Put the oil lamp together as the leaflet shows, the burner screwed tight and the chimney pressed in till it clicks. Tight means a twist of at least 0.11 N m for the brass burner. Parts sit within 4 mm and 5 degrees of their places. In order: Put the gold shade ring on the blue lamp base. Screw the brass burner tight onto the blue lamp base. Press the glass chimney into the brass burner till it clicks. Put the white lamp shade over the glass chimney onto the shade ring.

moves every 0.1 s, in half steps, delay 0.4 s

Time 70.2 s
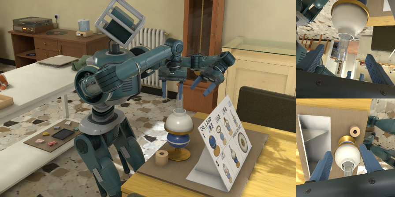C522 R526628570501600501402501520056e466593529 L559638615432562460551500414085e571629703

done
